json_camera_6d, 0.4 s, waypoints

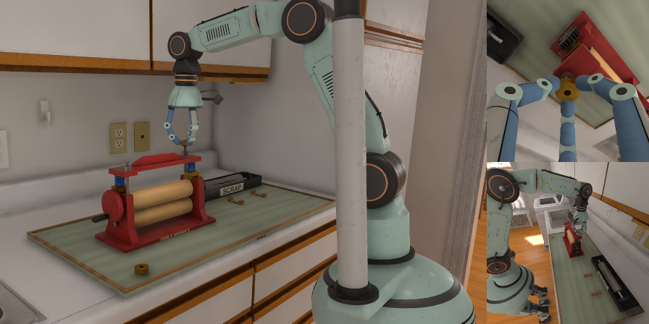R -161 -61 1164, -3 98 19, -43 16 -89, 23, tips 0 -19 146, 16 9 146, -18 10 147. Base. Camera 426, 4 -98 -21
{"arm": {"position": [-0.161, -0.061, 1.164], "rotation": [0.903, 0.113, -0.415, -0.429, 0.162, -0.889], "gripper": 0.023, "thumb": [0.000, -0.019, 0.146], "index": [0.016, 0.009, 0.146], "middle": [-0.018, 0.010, 0.147]}, "base": [0.000, 0.000, 0.000]}

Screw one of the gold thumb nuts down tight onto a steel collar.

{"arm": {"position": [-0.161, -0.052, 1.166], "rotation": [0.902, 0.115, -0.417, -0.431, 0.162, -0.888], "gripper": 0.008, "thumb": [0.000, -0.007, 0.140], "index": [-0.001, 0.000, 0.137], "middle": [0.001, 0.000, 0.136]}, "base": [0.000, 0.000, 0.000]}
